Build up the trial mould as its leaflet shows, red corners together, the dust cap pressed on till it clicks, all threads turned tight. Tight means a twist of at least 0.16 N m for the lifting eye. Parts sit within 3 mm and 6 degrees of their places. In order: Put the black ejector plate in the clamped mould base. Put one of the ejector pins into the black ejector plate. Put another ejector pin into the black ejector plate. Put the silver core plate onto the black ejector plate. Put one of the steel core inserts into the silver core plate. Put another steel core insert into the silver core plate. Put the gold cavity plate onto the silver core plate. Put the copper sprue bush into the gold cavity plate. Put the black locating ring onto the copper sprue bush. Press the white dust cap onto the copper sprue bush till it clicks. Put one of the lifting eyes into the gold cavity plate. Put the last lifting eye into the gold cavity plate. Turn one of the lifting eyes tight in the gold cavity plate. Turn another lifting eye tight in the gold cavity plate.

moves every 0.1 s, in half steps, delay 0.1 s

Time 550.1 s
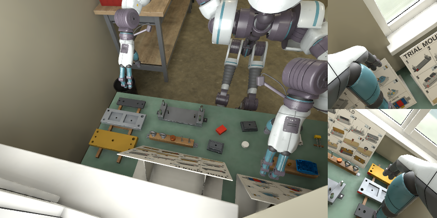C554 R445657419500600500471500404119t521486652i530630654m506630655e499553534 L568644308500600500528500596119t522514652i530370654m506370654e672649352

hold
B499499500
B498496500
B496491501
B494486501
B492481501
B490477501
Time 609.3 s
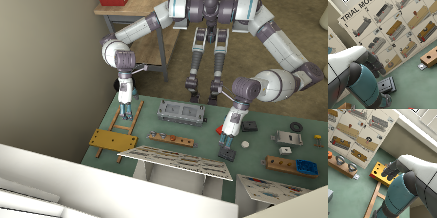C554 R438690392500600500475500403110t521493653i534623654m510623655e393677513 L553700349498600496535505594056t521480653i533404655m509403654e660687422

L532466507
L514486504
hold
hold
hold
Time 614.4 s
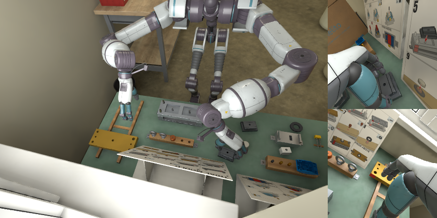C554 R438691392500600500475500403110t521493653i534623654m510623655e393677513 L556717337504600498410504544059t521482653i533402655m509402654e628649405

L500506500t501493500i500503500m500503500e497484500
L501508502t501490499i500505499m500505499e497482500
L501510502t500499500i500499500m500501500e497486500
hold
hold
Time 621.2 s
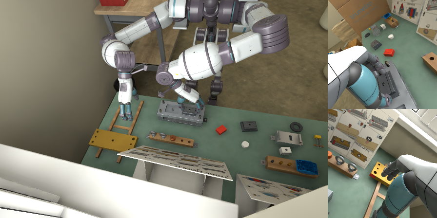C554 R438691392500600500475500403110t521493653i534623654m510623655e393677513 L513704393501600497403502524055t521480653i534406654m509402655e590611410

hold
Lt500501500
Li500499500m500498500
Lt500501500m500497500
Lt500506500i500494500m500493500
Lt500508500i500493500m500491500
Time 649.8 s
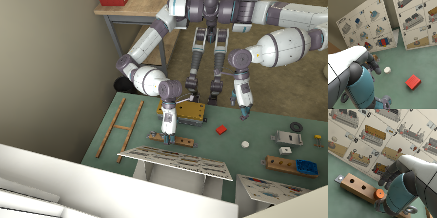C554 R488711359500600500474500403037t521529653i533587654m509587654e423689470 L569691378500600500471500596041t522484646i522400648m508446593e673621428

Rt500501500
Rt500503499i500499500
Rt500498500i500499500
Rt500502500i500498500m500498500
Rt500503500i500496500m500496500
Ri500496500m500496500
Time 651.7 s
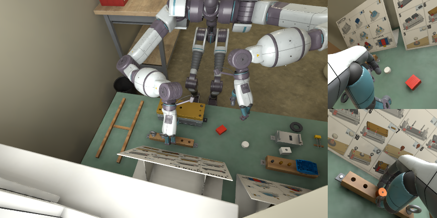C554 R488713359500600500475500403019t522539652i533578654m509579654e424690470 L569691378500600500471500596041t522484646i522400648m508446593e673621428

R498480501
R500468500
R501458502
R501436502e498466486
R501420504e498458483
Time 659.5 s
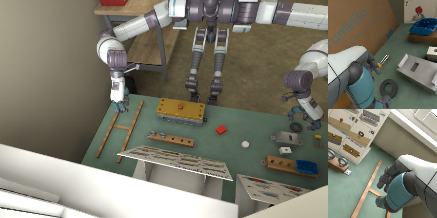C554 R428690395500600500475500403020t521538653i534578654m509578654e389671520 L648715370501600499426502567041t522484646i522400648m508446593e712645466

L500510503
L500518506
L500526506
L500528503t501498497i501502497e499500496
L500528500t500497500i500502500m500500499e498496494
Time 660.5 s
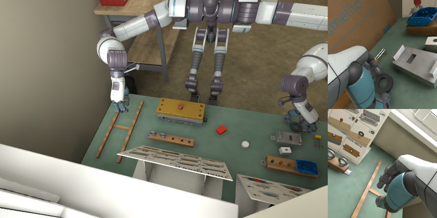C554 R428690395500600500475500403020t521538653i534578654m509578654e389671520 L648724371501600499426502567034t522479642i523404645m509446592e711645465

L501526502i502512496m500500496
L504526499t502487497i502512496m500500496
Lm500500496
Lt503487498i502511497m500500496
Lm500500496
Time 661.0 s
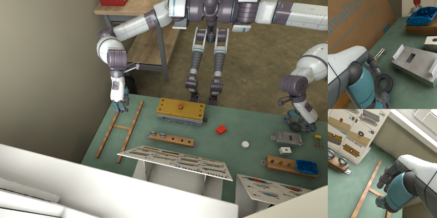C554 R428690395500600500475500403020t521538653i534578654m509578654e389671520 L648724371501600499426501567031t521478640i523408643m509446585e711645465

hold
Lt502486497i501510496m500500496
L503518500
L503514500
L502510499t502487497m500498499
L502506499
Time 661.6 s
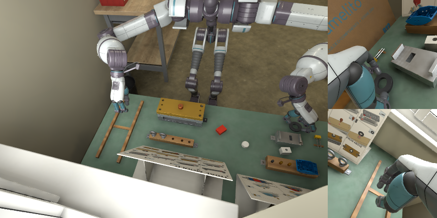C554 R428690395500600500475500403020t521538653i534578654m509578654e389671520 L648725371501600499426502567030t522478639i524408641m509446580e711645465

hold
L503502500
L503500500
L502498499
L502492499
L500486500
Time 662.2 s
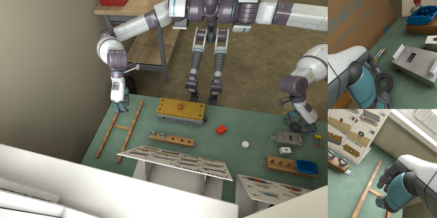C554 R428690395500600500475500403020t521538653i534578654m509578654e389671520 L648724371501600499426502567031t523477638i524408641m509444579e711646465

L500464500500504500500i502511496m500500499
L500430500500512500500
L491406502500518500500
L474408507500520500500
L447430509500520500500t501488496
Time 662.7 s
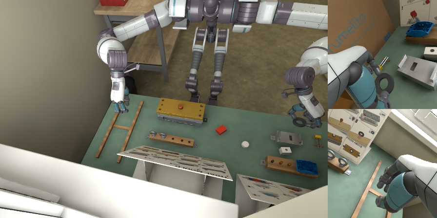C554 R428690395500600500475500403020t521538653i534578654m509578654e389671520 L647710371501600499432502574029t523476639i524410639m509444578e713645469

L418456513500520500500
L397474515500522500500
L385484517500522500500
L382486520500522500500e458472436
L382488520500522500500e454466434
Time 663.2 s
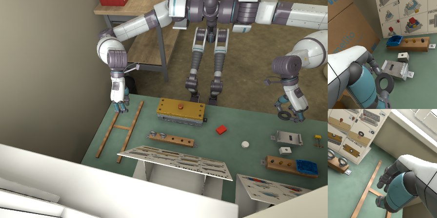C554 R428690395500600500475500403020t521538653i534578654m509578654e389671520 L624700375501600498447503585029t523476638i524410639m509444578e709641461

L384486519501522502500e448466434
L385488520501522502500e446470435
L387486519501522502500e441474435
L387486519500522500500e438474435
L385486520501522502500e431472436
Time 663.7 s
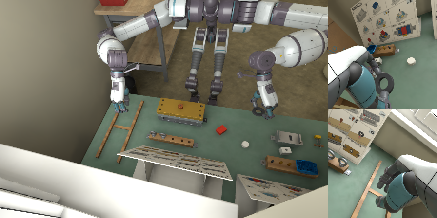C554 R428690395500600500475500403020t521538653i534578654m509578654e389671520 L594697380501600498464502593029t523476638i524410639m509444578e695633444

L384486519501522502500e428468438
L384486519501520502500e422474438
L384486519500522500500e419476440
L384486519498522501500e417478445
L387488519500522503500e418476452
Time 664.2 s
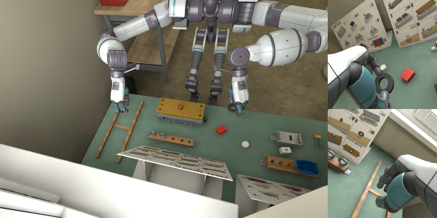C554 R428690395500600500475500403020t521538653i534578654m509578654e389671520 L565694385501600498483502598029t523476638i524410639m509444578e676626428

L387486519501522502500e414482453
L387484519501522502500t499488496e409482457
L385486520500522500500e409482460
L385486520498522501500e409482465
L384486519500522503500e407484469
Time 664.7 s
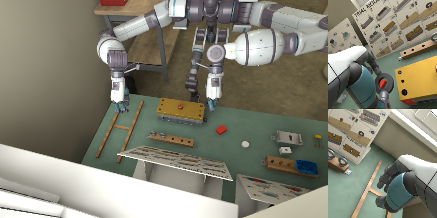C554 R428691395500600500475500403020t521538653i534578654m509578654e389671520 L536691390501600498502502600029t522476638i524410639m509444578e653621416

L384490519500522503500e404490472
L389496519500520503500e410496475
L395500517500520503500e416498480
L415510512500518503500
L444522509498514501500
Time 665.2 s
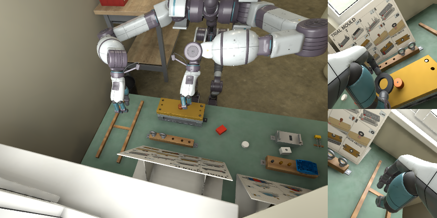C554 R428690395500600500475500403020t521538653i534578654m509578654e389671520 L507689395500600498520502598029t522476638i524410639m509444578e629618409

L473528505
L491520502
L500512500501500502500
L502504499
hold
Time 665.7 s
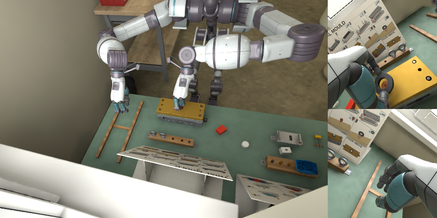C554 R428690395500600500475500403020t521538653i534578654m509578654e389671520 L502694396500600498524502597029t522476638i524410639m509444578e622621407

hold
hold
L500502497509500495500
L500506494518500490500
L499508493524500487500
L499508493522500489500e483498499
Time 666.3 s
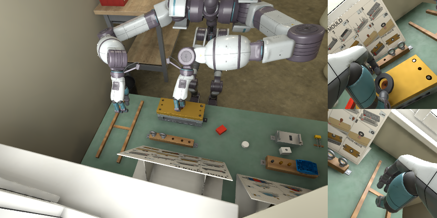C554 R428690395500600500475500403020t521538653i534578654m509578654e389671520 L502695395503600504524495597029t522476638i524410639m509444578e621622407

L499508496515500493500
L499506498
L500506500
L501508502
hold
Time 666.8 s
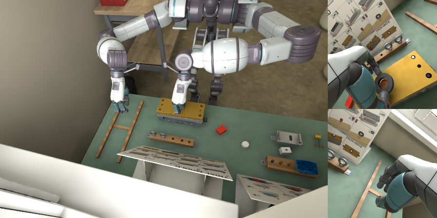C554 R428690395500600500475500403020t521538653i534578654m509578654e389671520 L502697395508599515524484596029t522476638i524410639m509444578e618622407

hold
L500500500t502488496i501509498
hold
L500500500
L500508500
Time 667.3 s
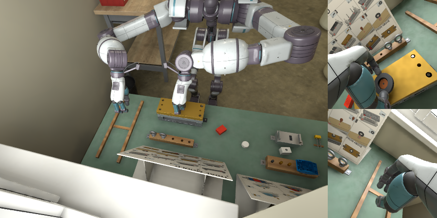C554 R428690395500600500475500403020t521538653i534578654m509578654e389672520 L502698395508599514524484596029t523476638i524409639m509444578e618623406

L500514500
L500516500
L500512500t500491497i501507498
L500508500t500497499i500502499
L500502500t500500501i500500501
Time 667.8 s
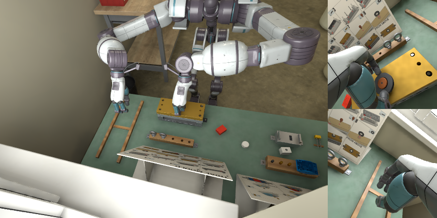C554 R428690395500600500475500403020t521538653i534578654m509578654e389672520 L502701395508599514524484596029t523476638i524409640m509444578e618624406

L500492500t500500501i500499502
L500484500t499501502i499499503
L500476500t499501502i499499503
L500468500t499504505i499498503m500501504
L500462500t499504504i499496502m500501507e498472507
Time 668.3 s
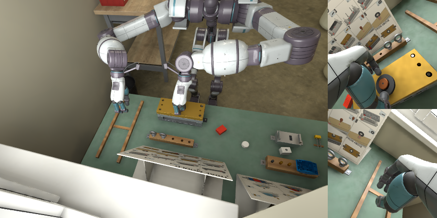C554 R428690395500600500475500403020t521538653i534578654m509578654e389672520 L502698395508599514524484596031t522477640i523408642m509444578e619623406

L500460500i499496501m500500507e501472507
L500472500t500502500m500500508
Lt501501499i500498500m500500507
Lm500501506
hold
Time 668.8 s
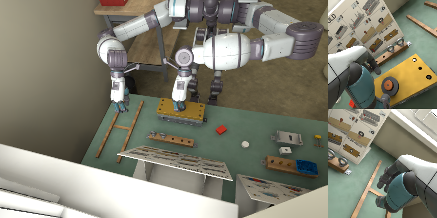C554 R428690395500600500475500403020t521538653i534578654m509578654e389671520 L502691395508599514524484596037t522482643i522403645m509445589e619619407

Lt500501500
Lt500504503i500495504m499500505
Lt504513508i503485509m498496525
Lt497522509i504479509m498471550
Lt498523506i509476504m501434553
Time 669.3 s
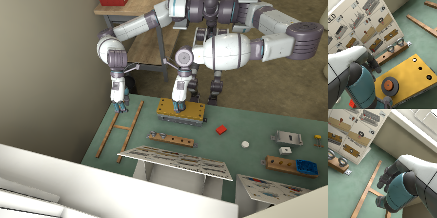C554 R428690395500600500475500403020t521538653i534578654m509578654e389671520 L502691395508599514524484596053t524491649i524390652m507445610e619619407

Lt496518502i507485501m502437534
Lt502508500i506496501m502456511
Lt501504499i503498500m501480500
hold
L502498499t499497501i501501500m500500499
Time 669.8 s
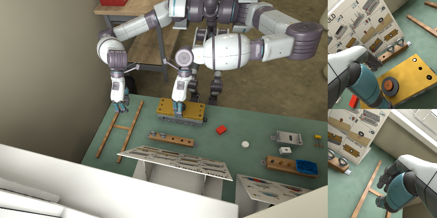C554 R428690395500600500475500403020t521538653i534578654m509578654e389671520 L502691395508599514524484596119t522513652i533371654m509372655e619619407

L525492486499500498500t499493501i500506500m500507500
L553486470497498500500t500489501i500508500m500510500
L580488455494498502500t500489500i500509499m500511500e581502514
L593498446495498504500t500490500i500509499m500511500e595510518
L598508442495496504500t500490500i500509500m500511500e599512523
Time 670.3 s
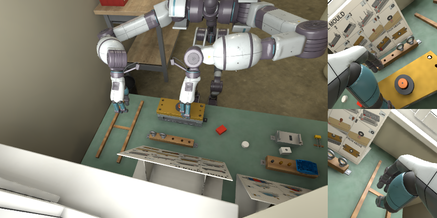C554 R428690395500600500475500403020t521538653i534578654m509578654e389671520 L514689388508599512523487596097t522500653i533383655m509383654e628619409

L598514442495496504500t500489500i500510500m500511500
L596518443494496502500t500489500i500510500m500511500
L596518443494496502500t500489500i500511500m500511500e586526529
L596520443496496501500t500490500i500511500m500511500e580520531
L596522443494496502500t500490500i500511500m500511500e581520535
